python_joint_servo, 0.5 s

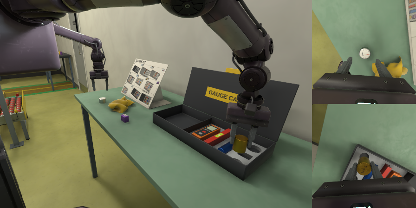R joints 95 63 -123 63 -64 15 70, 488 -541 925, 0 0 -100, -39 92 0, 39. L joints 85 60 -106 88 -70 -2 -8, 482 359 918, 0 1 -100, 81 -59 -1, 71. Torso joints 821. Base. Camera -37 -673 1229, 67 66 -36, 70 -71 1
right.servo_j([1.650, 1.097, -2.149, 1.104, -1.119, 0.256, 1.221])
right.gripper.move(0.039)
left.servo_j([1.492, 1.043, -1.858, 1.544, -1.216, -0.036, -0.132])
left.gripper.move(0.071)
torso.move(0.821)
base.move(0.000, 0.000, 0.000)

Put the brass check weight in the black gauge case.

right.servo_j([1.630, 1.089, -2.147, 1.093, -1.101, 0.256, 1.225])
right.gripper.move(0.000)
